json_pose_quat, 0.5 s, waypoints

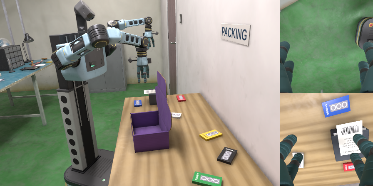R 422 62 193, 1 -1 -100, -23 97 -1, 90, tips 19 -55 133, 19 51 134, -19 51 134, -19 -51 134. L 215 672 300, 0 0 -100, 0 -100 0, 112, tips 19 66 131, 19 -66 131, -19 -66 131, -19 66 131. Base. Camera 968 -1134 548, -41 85 -33, 91 41 -7
{"right": {"position": [0.422, 0.062, 0.193], "rotation": [0.004, -0.113, 0.994, -0.003], "gripper": 0.090, "thumb": [0.019, -0.055, 0.133], "index": [0.019, 0.051, 0.134], "middle": [-0.019, 0.051, 0.134], "ring": [-0.019, -0.051, 0.134]}, "left": {"position": [0.215, 0.672, 0.300], "rotation": [0.001, 1.000, 0.000, -0.001], "gripper": 0.112, "thumb": [0.019, 0.066, 0.131], "index": [0.019, -0.066, 0.131], "middle": [-0.019, -0.066, 0.131], "ring": [-0.019, 0.066, 0.131]}, "base": [0.000, 0.000, 0.000]}

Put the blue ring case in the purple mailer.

{"right": {"position": [0.355, 0.079, 0.073], "rotation": [0.001, -0.234, 0.972, -0.002], "gripper": 0.106, "thumb": [0.019, -0.062, 0.131], "index": [0.019, 0.061, 0.131], "middle": [-0.019, 0.061, 0.131], "ring": [-0.019, -0.061, 0.131]}, "left": {"position": [0.216, 0.672, 0.300], "rotation": [0.000, 1.000, 0.000, -0.001]}}
